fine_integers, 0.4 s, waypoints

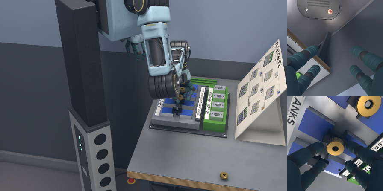R 251 -179 53, -3 -16 -99, 98 -20 0, 34, tips 18 -25 131, 19 25 131, -19 24 131, -19 -25 131. L 242 182 104, 0 0 -100, -7 100 0, 52, tips 19 34 131, 19 -34 131, -19 -34 131, -19 34 131. Base. Camera -548 -1219 922, 42 72 -55, 85 -52 -3
25057,-17865,5255,23465,19177,-1861,3437,1828,-2550,13148,1857,2507,13096,-1857,2423,13071,-1857,-2476,13093,24194,18195,10412,1178,-31381,-7,5164,1869,3388,13136,1857,-3396,13100,-1857,-3378,13114,-1857,3371,13100,0,0,0

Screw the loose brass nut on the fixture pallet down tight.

26701,-17486,5216,10971,27962,-848,3425,1828,-2532,13144,1857,2553,13093,-1857,2400,13077,-1857,-2437,13115,24204,18181,10411,1179,-31371,-6,5151,1868,3383,13140,1857,-3378,13102,-1857,-3413,13117,-1857,3402,13103,-7,4,0
